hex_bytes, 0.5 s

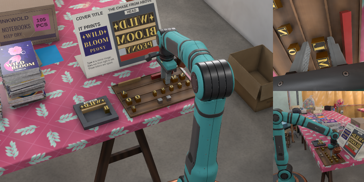R 124 1340 1593, 0 100 0, -41 0 91, 35. Camera 1378, 0 66 75, 100 1 0

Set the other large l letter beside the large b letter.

7FE80880F800800800CD1
